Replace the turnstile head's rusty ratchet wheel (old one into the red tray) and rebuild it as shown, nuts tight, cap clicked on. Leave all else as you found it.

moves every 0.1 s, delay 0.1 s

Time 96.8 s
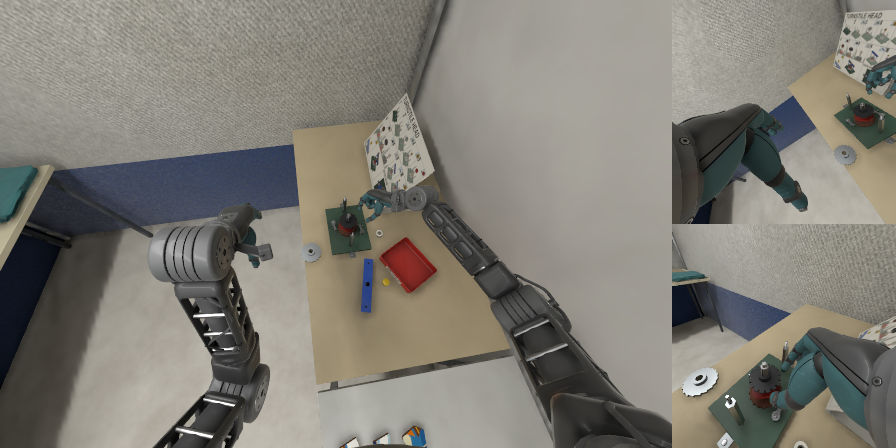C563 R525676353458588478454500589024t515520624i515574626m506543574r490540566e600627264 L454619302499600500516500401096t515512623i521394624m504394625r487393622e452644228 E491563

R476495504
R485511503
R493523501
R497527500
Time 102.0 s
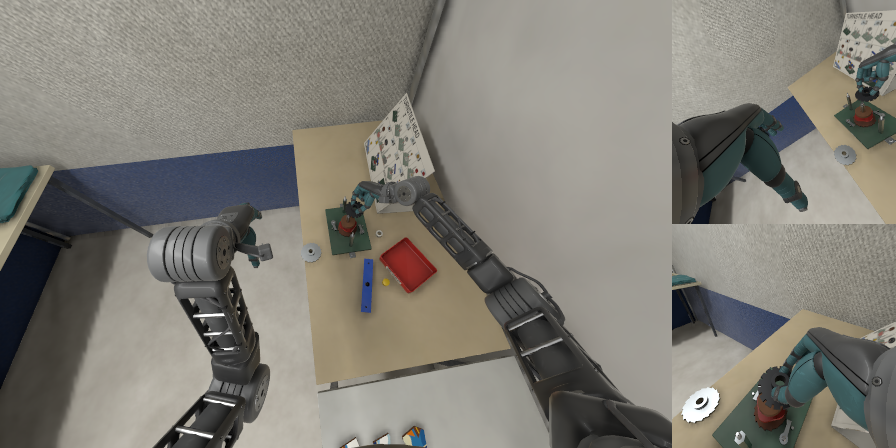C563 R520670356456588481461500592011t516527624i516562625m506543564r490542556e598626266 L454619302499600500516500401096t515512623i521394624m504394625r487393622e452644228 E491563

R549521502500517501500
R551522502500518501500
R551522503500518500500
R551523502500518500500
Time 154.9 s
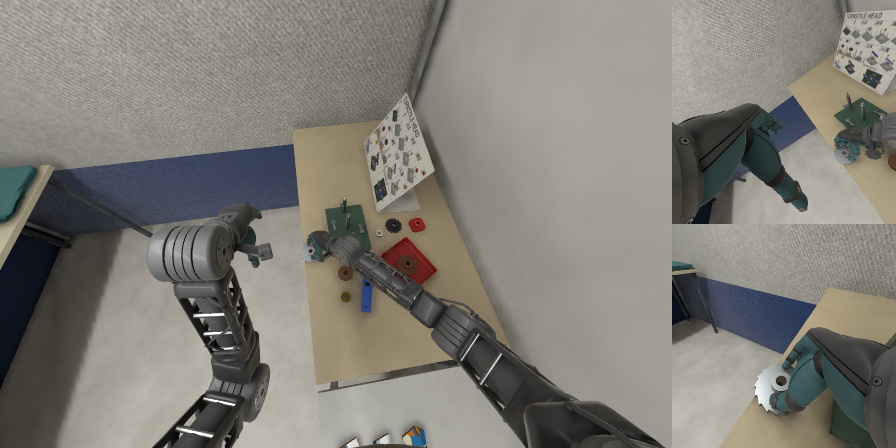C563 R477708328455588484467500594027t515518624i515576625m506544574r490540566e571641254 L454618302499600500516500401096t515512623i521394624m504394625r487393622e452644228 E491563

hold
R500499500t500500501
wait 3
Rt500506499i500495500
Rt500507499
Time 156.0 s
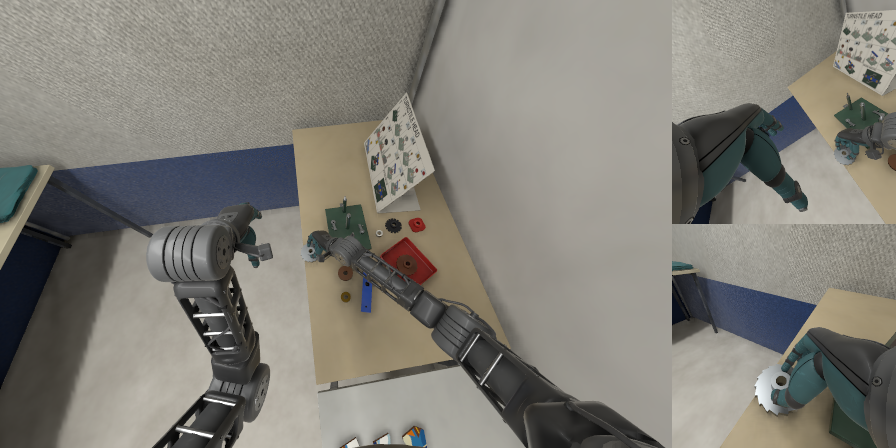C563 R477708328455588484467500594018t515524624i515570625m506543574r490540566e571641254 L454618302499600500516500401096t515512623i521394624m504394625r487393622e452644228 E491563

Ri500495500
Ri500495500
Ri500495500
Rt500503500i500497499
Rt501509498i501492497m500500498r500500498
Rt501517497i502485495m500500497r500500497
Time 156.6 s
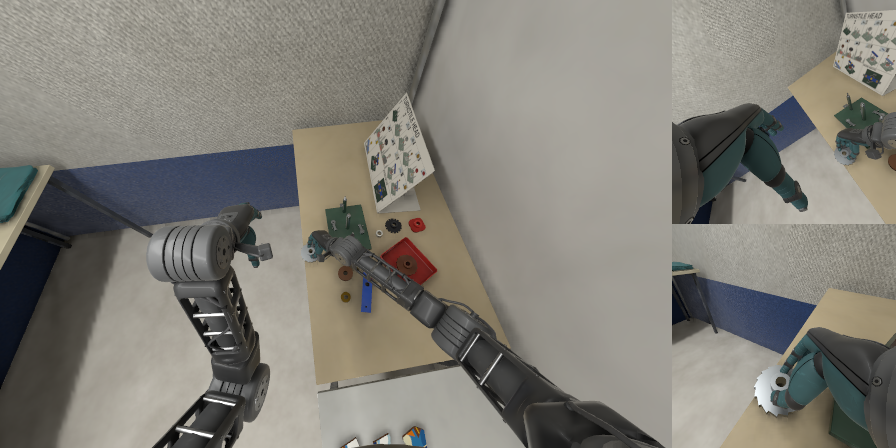C563 R477708329455588484467500594017t515522624i515564626m506544574r490540566e571641254 L454618302499600500516500401096t515512623i521394624m504394625r487393622e452644228 E491563

Rt501520495i503481493
Rm500500497r500500497
Ri503480493m500500497r500500497
R500498500t502519495m500500497
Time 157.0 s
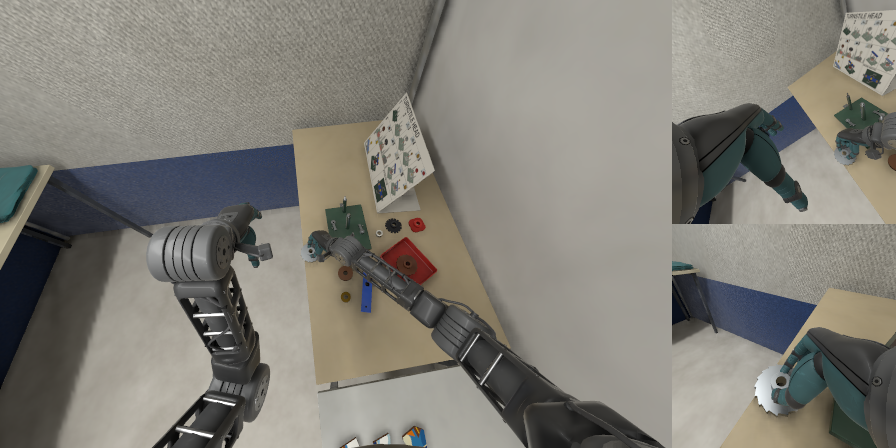C563 R477708328455588484467500594014t515525624i515564625m506544571r490540562e571641254 L454618302499600500516500401096t515512623i521394624m504394625r487393622e452644228 E491563

R500494500m500500497r500500497
R500485500m500500497
R500474501i503481494m500500497r500501497
R501460502
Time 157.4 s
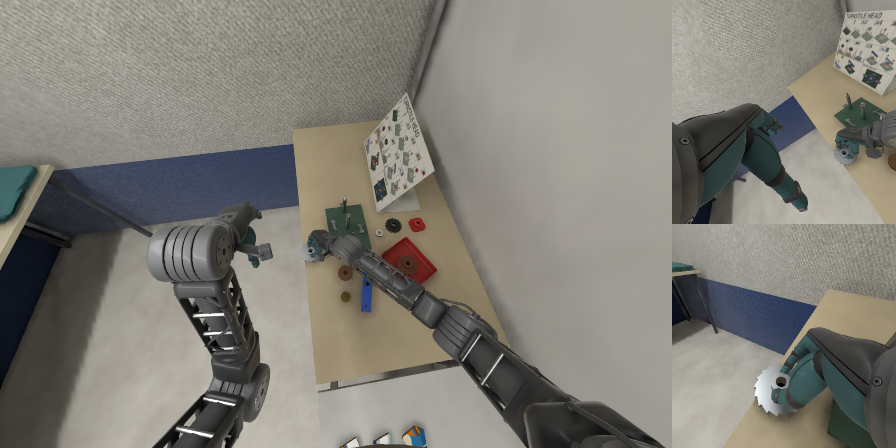C563 R477704328455588484467500594014t515524624i515563625m506544567r490540559e572641254 L454618302499600500516500401096t515512623i521394624m504394625r487393622e452644229 E491563

R504449503m500500497r500501498
R511445509500499500500
R520449515500497500500
R529455522500496500500m500501498r500501499
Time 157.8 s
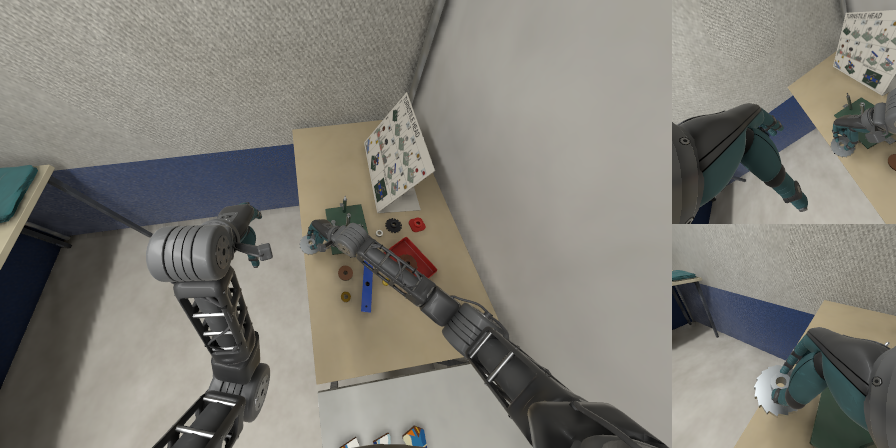C563 R481683331455588484466500594014t515524624i515563625m506544564r490541557e580639256 L454618302499600500516500401096t515512623i521394624m504394625r487393622e452644229 E491563

R534460525500496500500
R538467528499496500500
R541472530499495500500
R544481533500495500500
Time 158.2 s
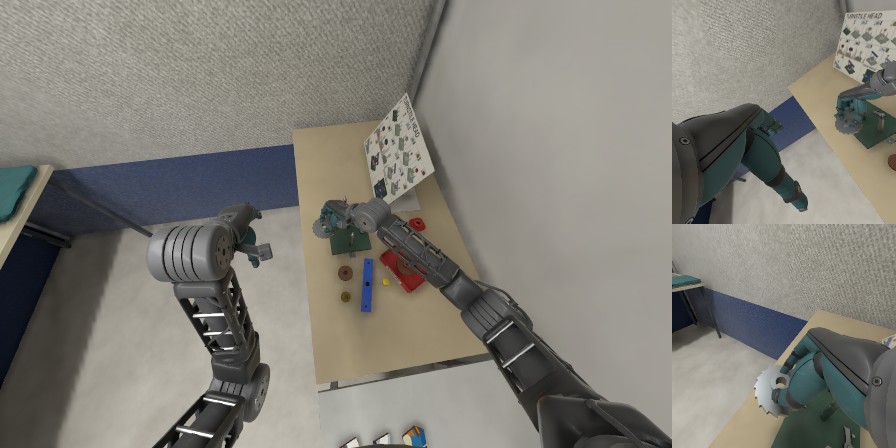C563 R494671340456588481461500592015t515524624i515563625m507545562r490542556e587634262 L454619302499600500516500401096t515512623i521394624m504394625r487393622e452644228 E491563

R544490533500495500500
R538502529500495500500
R529509523500496500500
R518517514
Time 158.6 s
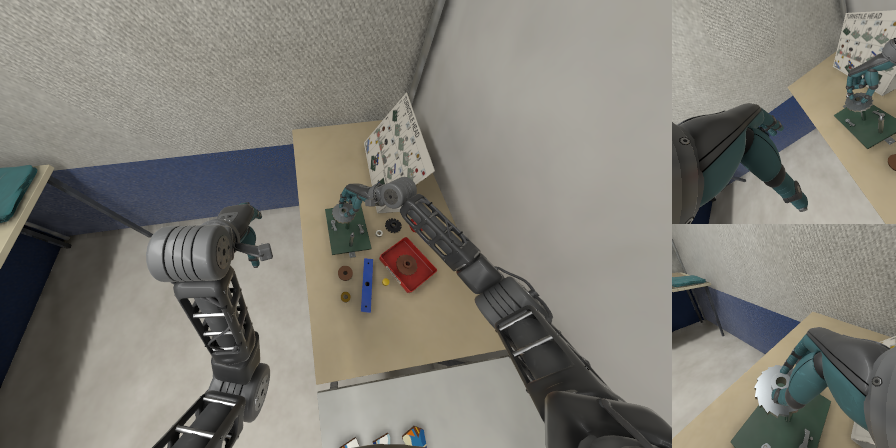C563 R510668352457588478455500589015t515524624i515563625m507545562r490542556e593627267 L454618302499600500516500401096t515512623i521394624m504394625r487393622e452644228 E491563

R510519507
R504514502
R501505501500500500500
hold
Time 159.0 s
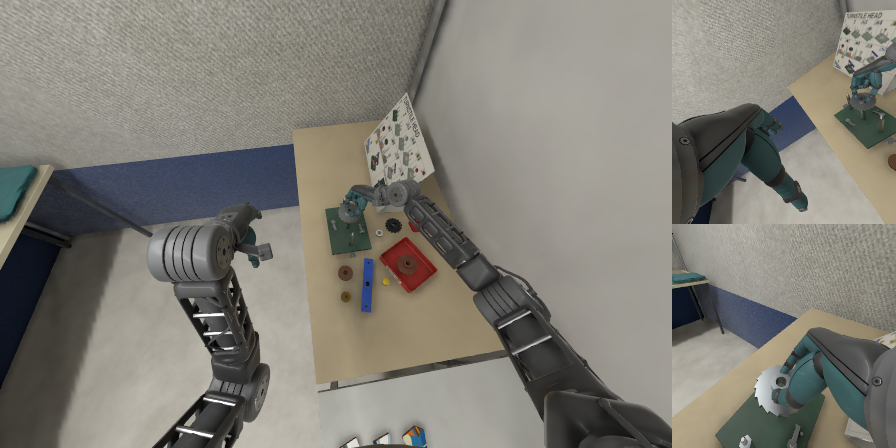C563 R514675355458588478454500589015t515524624i515563625m507545562r490542556e592627268 L454619302499600500516500401096t515512623i521394624m504394625r487393622e452644229 E491563

hold
hold
R500500500
R499502501
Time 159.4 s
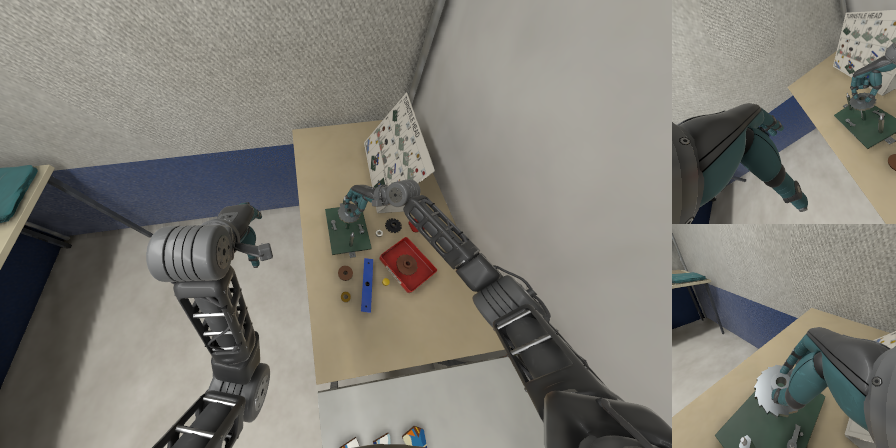C563 R514675355458588478454500589015t515524624i515563625m507545562r490542556e592627268 L454618302499600500516500401096t515512623i521394624m504394625r487393622e452644228 E491563

R499504501
R499505501
R500505501
R500505501
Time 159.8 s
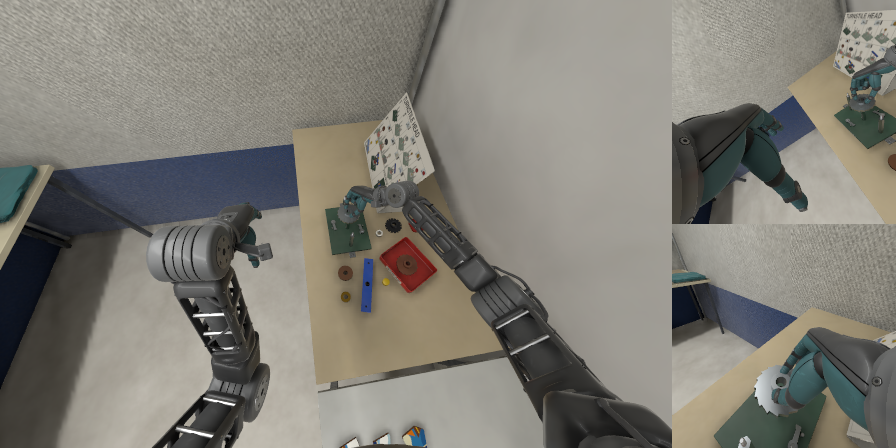C563 R513677355458588478454500589015t515524624i515563625m507545562r490542556e591627268 L454618302499600500516500401096t515512623i521394624m504394625r487393622e452644228 E491563

R500505501
R501505501
R501505500
R500499500
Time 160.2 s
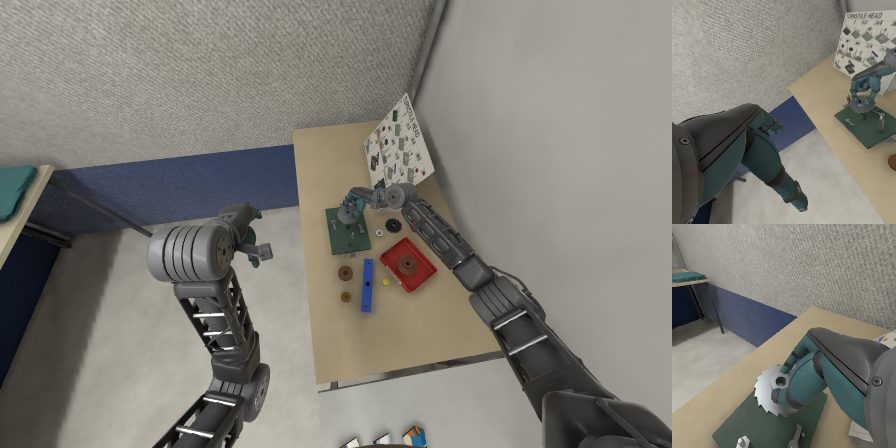C563 R513678356457588478454500589015t516524624i515563625m507545562r490542556e590628268 L454618302499600500516500401096t515512623i521394624m504394625r487393622e452644228 E491563

R500498499
hold
hold
hold
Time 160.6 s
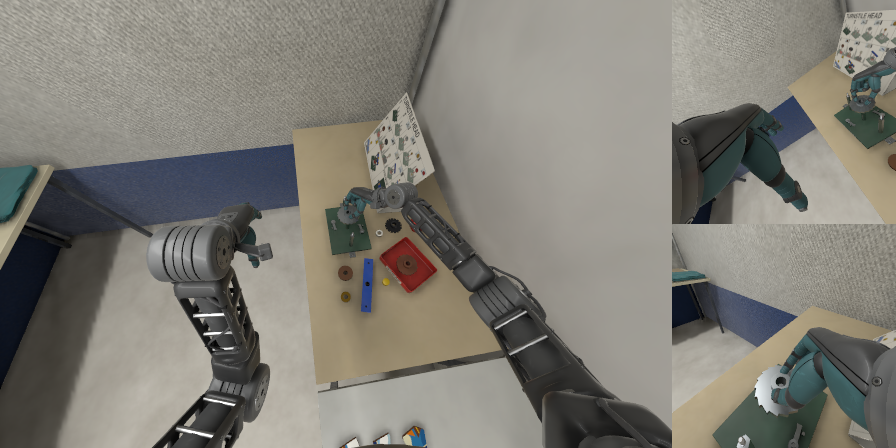C563 R513678355458588478454500589015t515524624i515563625m507545562r490542556e591628268 L454619302499600500516500401096t515512623i521394624m504394625r487393622e452644228 E491563

hold
hold
R501499501
hold
R501501501
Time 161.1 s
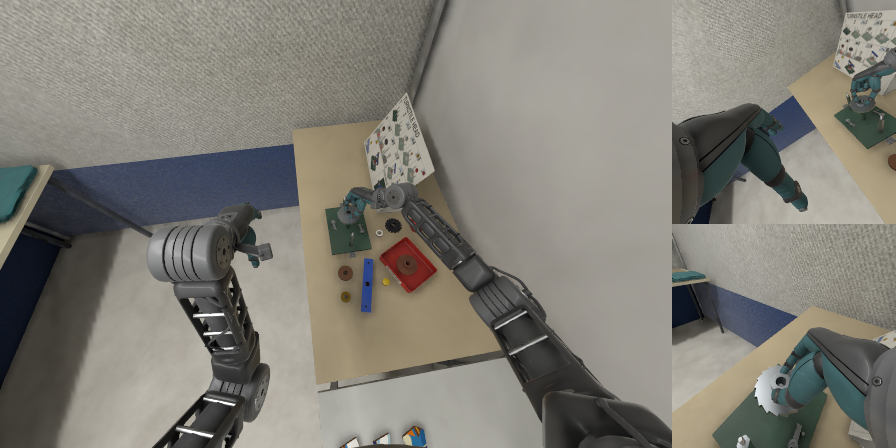C563 R513678355458588478454500589015t515524624i515563625m507545562r490542556e591628268 L454618302499600500516500401096t515512623i521394624m504394625r487393622e452644228 E491563

R500503501
R500504501
R500504501
hold
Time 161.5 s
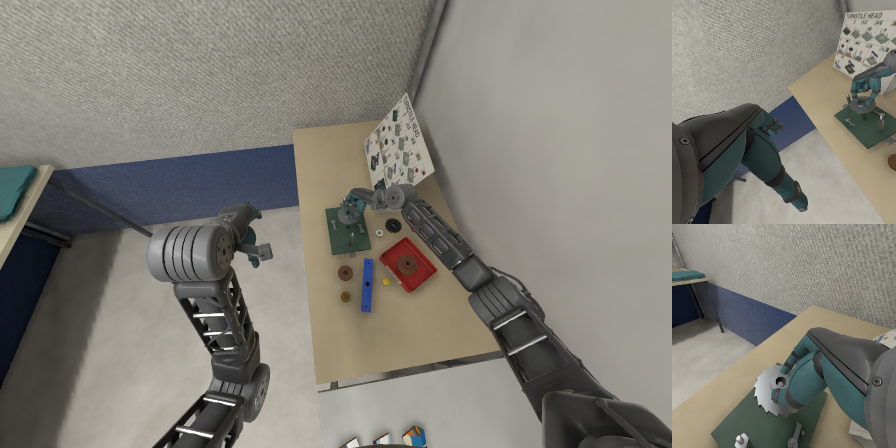C563 R513680355458588478454500589015t515524624i515563625m507545562r490542556e590628268 L454619302499600500516500401096t515512623i521394624m504394625r487393622e452644229 E491563

hold
hold
R499509500
R499518500
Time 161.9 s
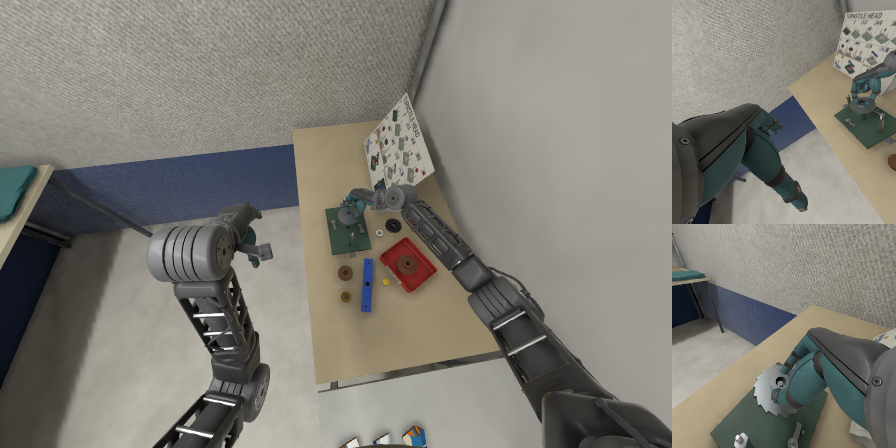C563 R513680355458588478454500589015t515524624i515563625m507545562r490542556e590628267 L454619302499600500516500401096t515512623i521394624m504394625r487393622e452644229 E491563

R499528500
R500528501
R500530501
R500530501
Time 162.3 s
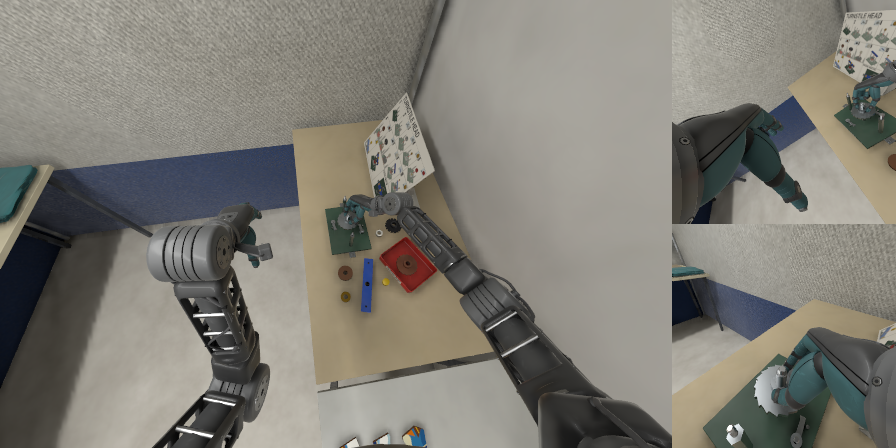C563 R513691355458588478454500589015t515524624i515563625m507545562r490542556e586630267 L454619302499600500516500401096t515512623i521394624m504394625r487393622e452644229 E491563

R500529501
R500526501
R500519501
R499512501
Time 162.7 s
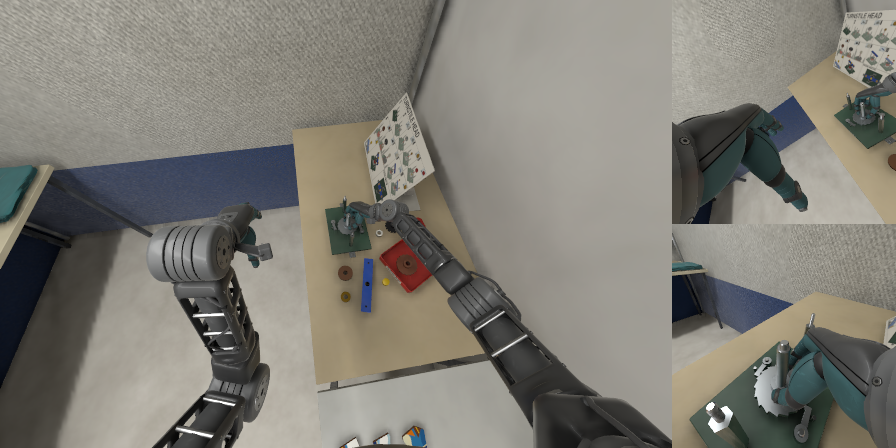C563 R513703355458588478454500589015t515524624i515563625m507545562r490542556e580631267 L454619302499600500516500401096t515512623i521394624m504394625r487393622e452644229 E491563

hold
R500501501
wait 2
R500499501 Le517499498
hold
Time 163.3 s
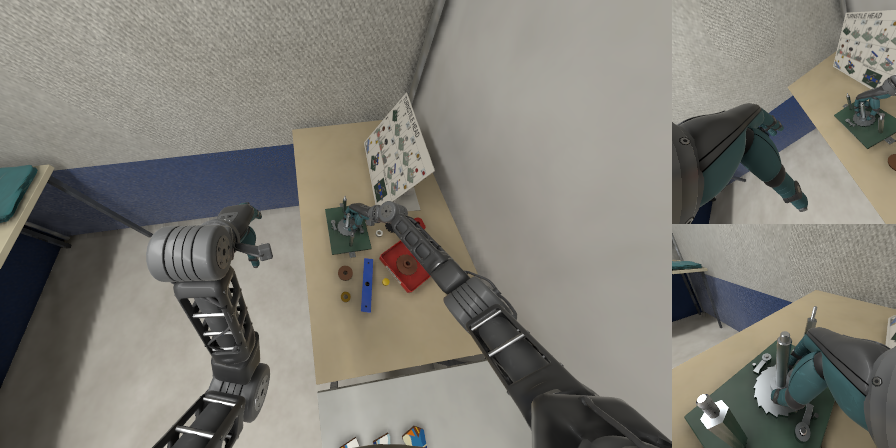C563 R513705355458588478454500589015t515523624i515562625m507545562r490542556e578631268 L454619302499600500516500401096t515512623i521394624m504394625r487393622e452644228 E491563

hold
Rt502522494i503483494r500501500
hold
hold
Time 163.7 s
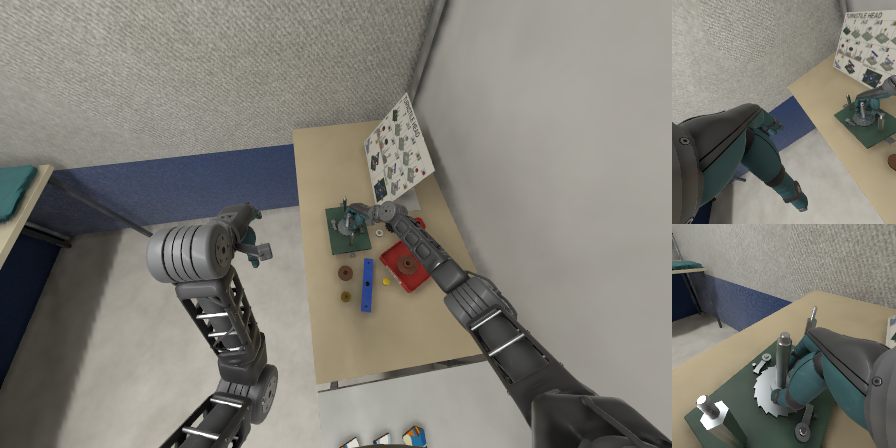C563 R513705355458588478454500589015t515523624i515562625m507545562r490543556e578631268 L454619302499600500516500401096t515512623i521394624m504394625r487393622e456644228 E491563

R500499501
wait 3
R500500501t502518496i502486495
Rt501508498i501494498
Rt500499500i500501500
Rt500497500i500503500
Rt500496500i500505500
Rt500490500i500514500m500499504r500498504
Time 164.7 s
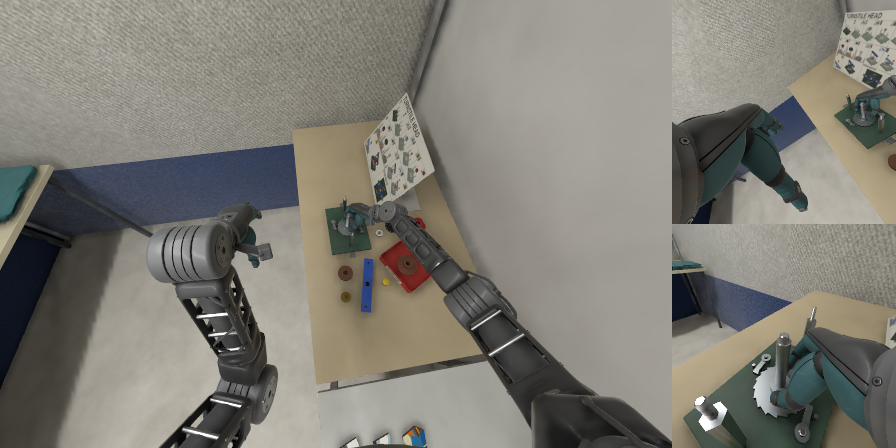C563 R513705356458588478454500589019t515520625i515564625m507545562r490543556e578631268 L454618302499600500516500401096t515512623i521394624m504394625r487393622e456644228 E491563

Rm500499506r500499505
R500500499t500496500r500499505
Rt500503500m500500506r500499505
Rm500500506r500499505
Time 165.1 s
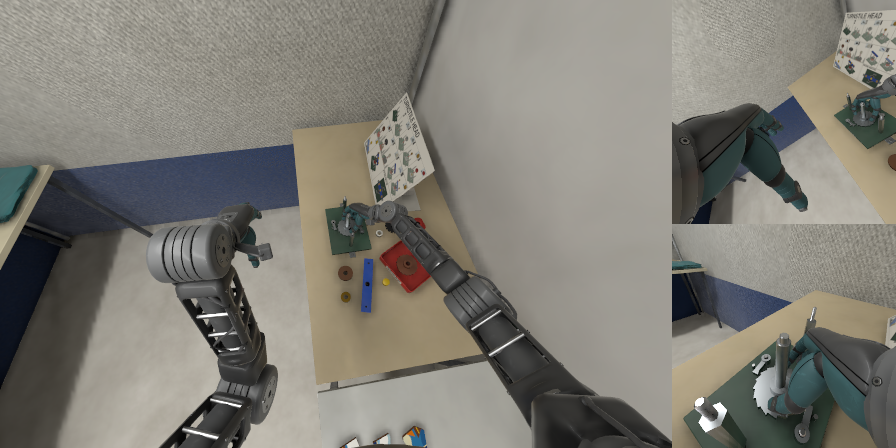C563 R513704356458588478454500589032t515513624i515577625m506544569r490542562e578631268 L454618302499600500516500401096t515512623i521394624m504394625r487393622e456644228 E491563

Rm500500505r500499504
R500494500m500500503
R500485500
R500473500
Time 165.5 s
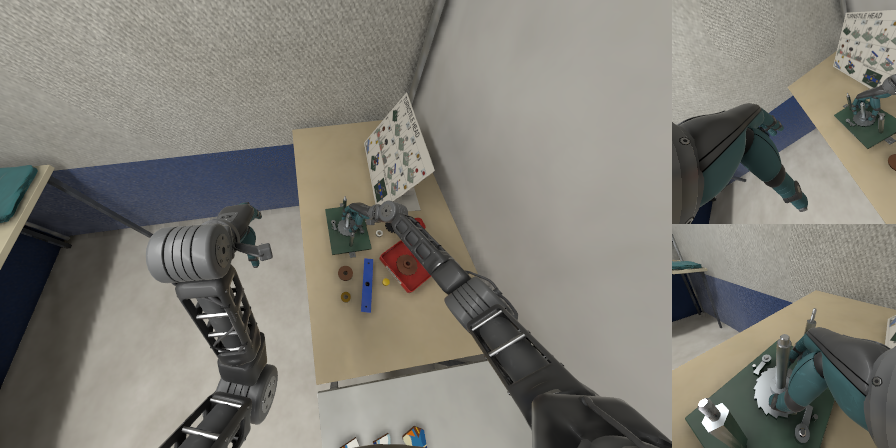C563 R513702355458588478454500589029t515516625i515577625m506544574r490541566e579631268 L454618302499600500516500401096t515512623i521394624m504394625r487393622e456644228 E491563

R500464500
R500459499
R500457500
R500458500
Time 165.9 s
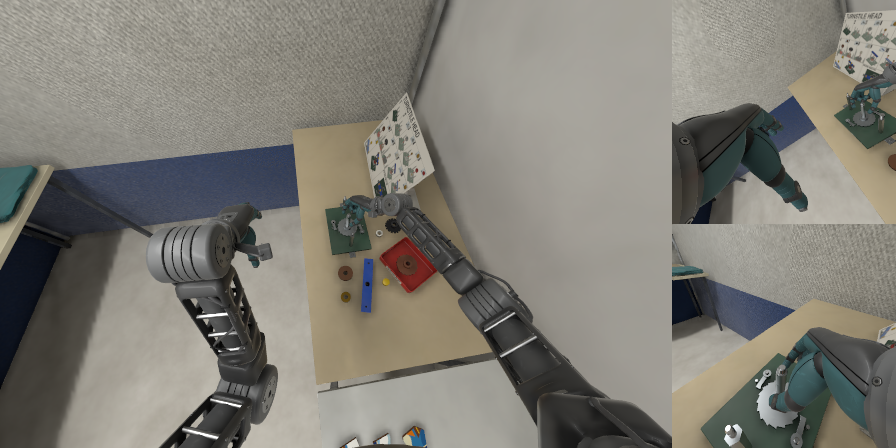C563 R513689355458588478454500589029t515516625i515577625m506544574r490541566e585630267 L454618302499600500516500401096t515512623i521394624m504394625r487393622e456644228 E491563

R500457500
R500462496
R500468490
R500482479
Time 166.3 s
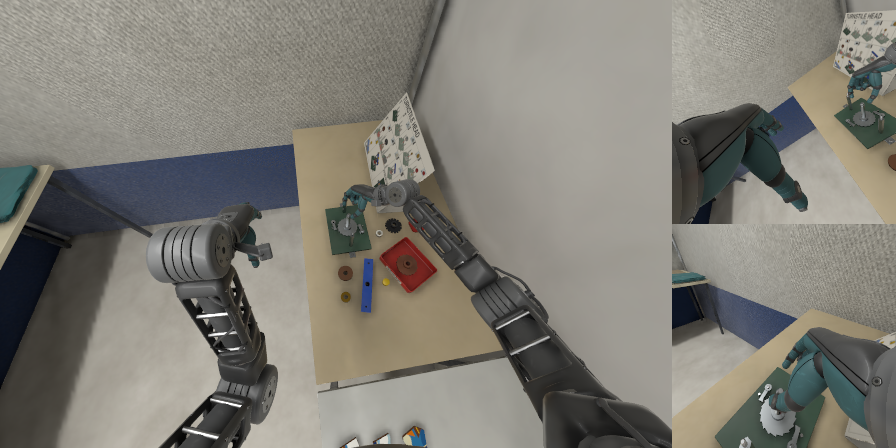C563 R513673355458588478454500589029t515516625i515577625m506544574r490541566e591628267 L454618302499600500516500401096t515512623i521394624m504394625r487393622e456644228 E491563

R500495468
R501507456e525507474
R500512448e527507469
R500515445
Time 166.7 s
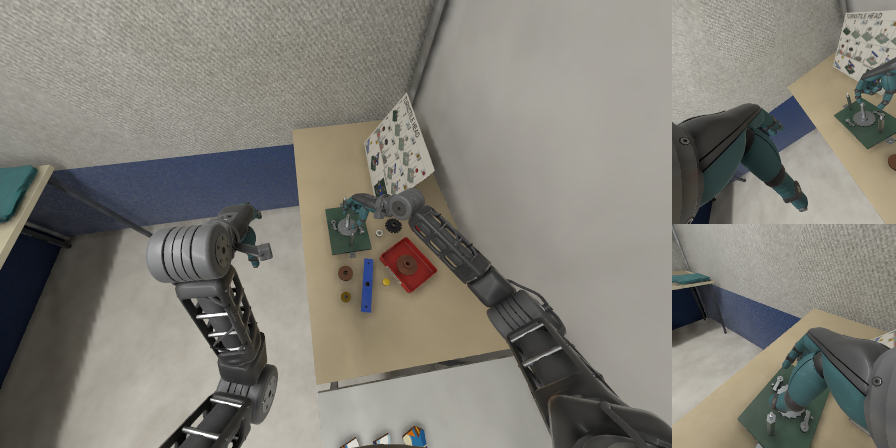C563 R513671341458588478454500589029t515516625i515577625m506544574r490541566e600629260 L454618302499600500516500401096t515512623i521394624m504394625r487393622e456644228 E491563

R500516445
R500515445
R500514445
R500515445
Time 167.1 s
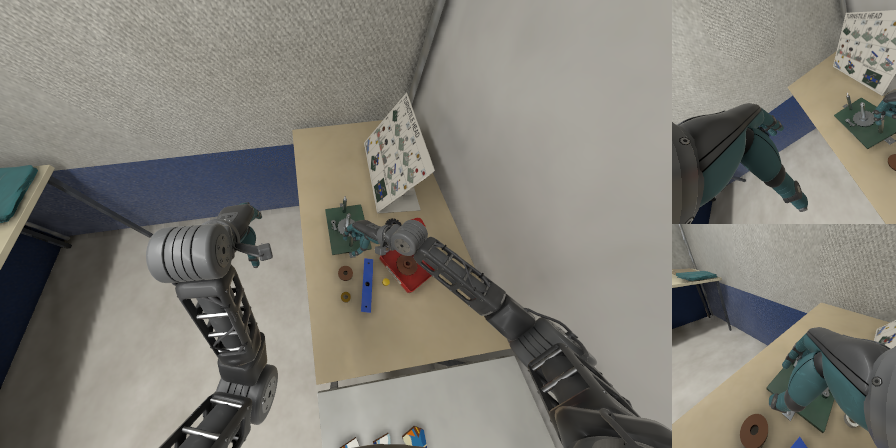C563 R514677319458588478454500589029t515516625i515577625m506544574r490541566e609632246 L454619302499600500516500401096t515512623i521394624m504394625r487393622e456644228 E491563

R500517445
R500522448
R500529453
R499538463
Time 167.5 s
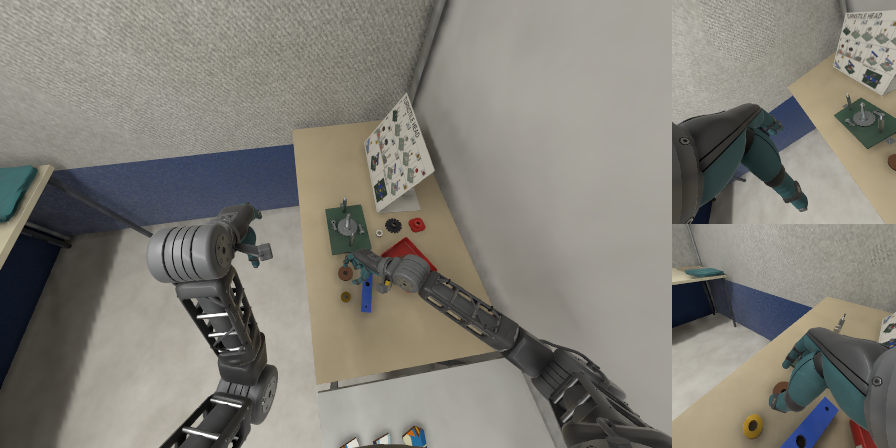C563 R514685298458588478454500589029t515516625i515577625m506544574r490541566e616633232 L454619302499600500516500401096t515512623i521394624m504394625r487393622e456644228 E491563

R499545473
R499542485
R500533493
R501518498
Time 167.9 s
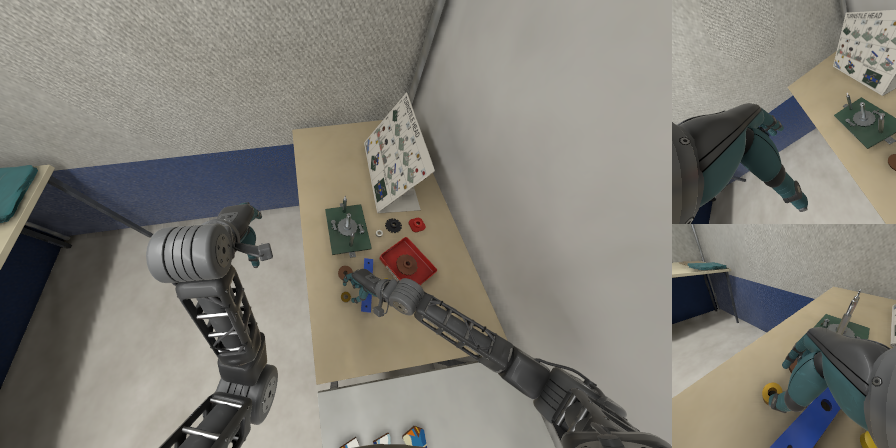C563 R514701288458588478454500589029t515516625i515577625m506544574r490541566e615635223 L454619302499600500516500401096t515512623i521394624m504394625r487393622e456644228 E491563

R501508500
hold
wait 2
R499500500
R498502499
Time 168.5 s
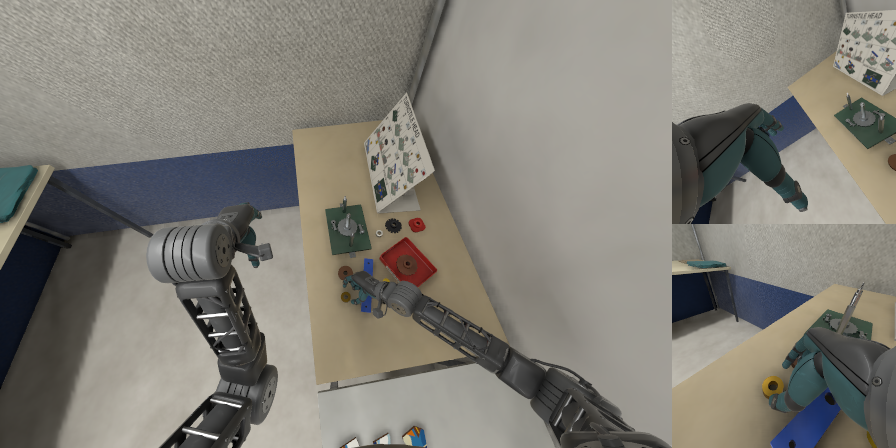C563 R514704288458588478454500589029t515516625i515577625m506544574r490541566e614636223 L454619302499600500516500401096t515512623i521394624m504394625r487393622e456644228 E491563

R497504499
R497505498
R497505498
R497505498
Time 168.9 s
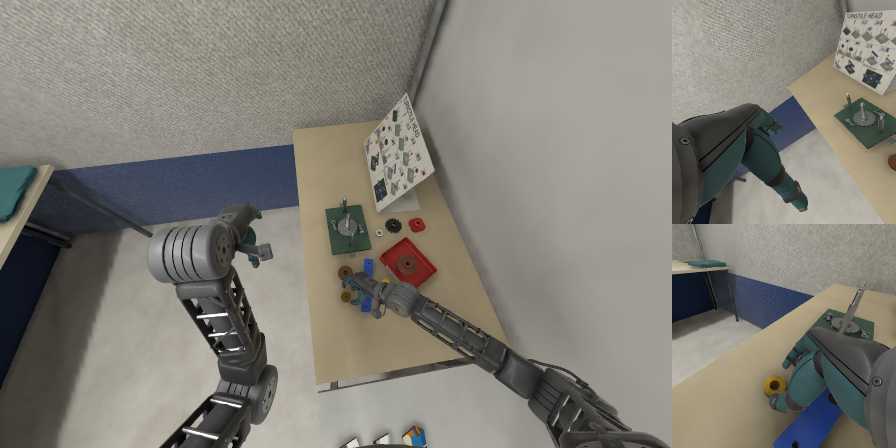C563 R513706287458588478454500589029t515516625i515577625m506544574r490541566e613637223 L454619302499600500516500401096t515512623i521394624m504394625r487393622e456644228 E491563

R497505498
R497505498
R497505498500500501500
R498505499
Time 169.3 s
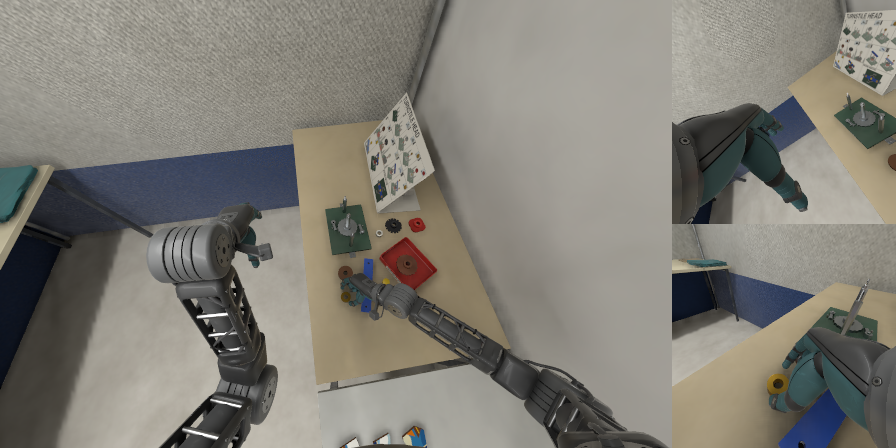C563 R512708286458588478454500589029t515516625i515577625m506544574r490541566e611638222 L454619302499600500516500401096t515512623i521394624m504394625r487393622e456644228 E491563

R499504500
R499504500
R499504500
R500504500
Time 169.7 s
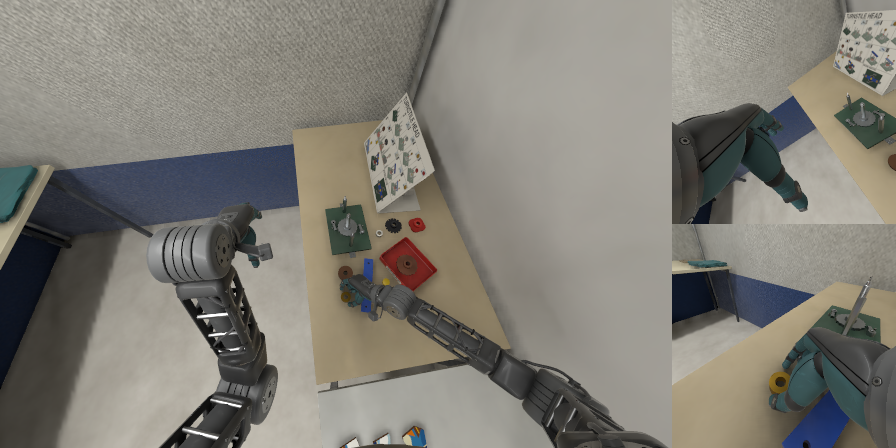C563 R511710286457588478454500589029t515516625i515577625m506544574r490541566e610638223 L454619302499600500516500401096t515512623i521394624m504394625r487393622e456644228 E491563

R500504500
R500500500
hold
Rt498501500
